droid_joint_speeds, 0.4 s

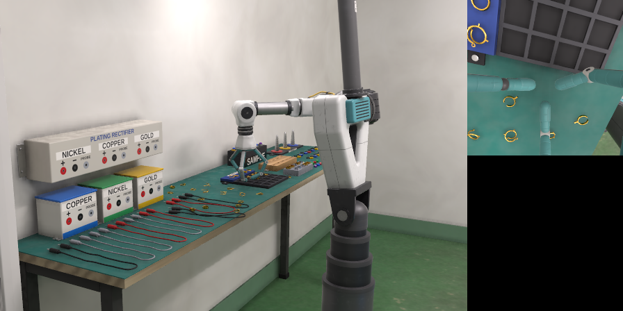R joints 88 53 -84 101 -97 93 59, 521 -224 13, -1 -5 -100, -98 20 0, 30, tips 0 -21 168, 18 11 168, -19 11 168. Torso joints 262. Base. Camera -594 1526 542, 55 -81 -19, -83 -56 0

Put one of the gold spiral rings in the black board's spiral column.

[0.02, -0.35, -0.08, 0.13, -0.01, 0.06, 0.17, 0.83, 0.000, 0.000, 0.000, 0.000, 0.000, 0.000, 0.000, 0.000, 0.000, 0.002, 0.000, 0.000, 0.000]
